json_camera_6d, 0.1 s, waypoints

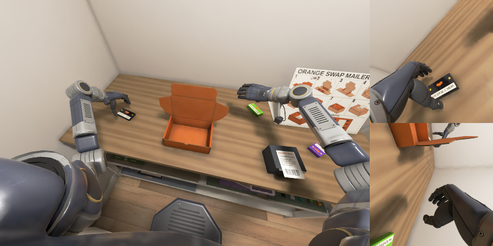R 320 -138 698, 0 -17 99, -99 -17 -3, 40, tips 15 19 125, 21 74 125, 4 74 125, -13 75 122, -28 77 109. L -360 -86 758, 1 58 81, -47 72 -51, 88, tips 15 5 124, 21 -98 126, 4 -98 125, -12 -99 122, -28 -98 106. Base. Head 12 53. Camera 615, 0 -60 -80
{"right": {"position": [0.320, -0.138, 0.698], "rotation": [-0.169, 0.972, 0.166, -0.986, -0.168, -0.025], "gripper": 0.040, "thumb": [0.015, 0.019, 0.125], "index": [0.021, 0.074, 0.125], "middle": [0.004, 0.074, 0.125], "ring": [-0.013, 0.075, 0.122], "little": [-0.028, 0.077, 0.109]}, "left": {"position": [-0.360, -0.086, 0.758], "rotation": [0.883, 0.374, -0.283, -0.469, 0.723, -0.508], "gripper": 0.088, "thumb": [0.015, 0.005, 0.124], "index": [0.021, -0.098, 0.126], "middle": [0.004, -0.098, 0.125], "ring": [-0.012, -0.099, 0.122], "little": [-0.028, -0.098, 0.106]}, "base": [0.000, 0.000, 0.000], "head": [0.202, 0.921]}

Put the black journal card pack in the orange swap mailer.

{"right": {"position": [0.321, -0.138, 0.698], "rotation": [-0.174, 0.970, 0.170, -0.985, -0.172, -0.023], "gripper": 0.040, "thumb": [0.015, 0.019, 0.125], "index": [0.021, 0.073, 0.125], "middle": [0.004, 0.074, 0.125], "ring": [-0.013, 0.075, 0.122], "little": [-0.028, 0.077, 0.109]}, "left": {"position": [-0.359, -0.087, 0.758], "rotation": [0.875, 0.389, -0.288, -0.484, 0.717, -0.502], "gripper": 0.087, "thumb": [0.015, 0.005, 0.124], "index": [0.021, -0.099, 0.125], "middle": [0.004, -0.098, 0.125], "ring": [-0.012, -0.099, 0.122], "little": [-0.028, -0.099, 0.105]}, "base": [0.000, 0.000, 0.000], "head": [0.213, 0.919]}
